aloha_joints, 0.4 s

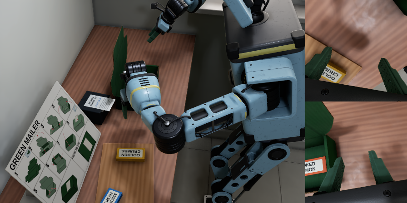R joints 96 78 -83 132 55 -68 61, 459 -340 1016, 58 1 -81, -1 -100 -2, 44. L joints 94 32 -80 103 79 -95 7, 468 129 959, 0 0 -100, -88 -47 0, 83. Torso joints 472. Base. Camera 314 1189 1982, 6 -74 -67, -100 -10 2
[1.635, 0.564, -1.389, 1.790, 1.377, -1.656, 0.114, 0.76, 1.676, 1.369, -1.443, 2.311, 0.968, -1.193, 1.066, 0.40, 0.472, 0.000, 0.000, 0.000]

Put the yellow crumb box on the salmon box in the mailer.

[1.617, 0.675, -1.374, 1.816, 1.378, -1.647, 0.421, 0.76, 1.678, 1.369, -1.442, 2.312, 0.969, -1.195, 1.066, 0.40, 0.471, 0.000, 0.000, 0.000]
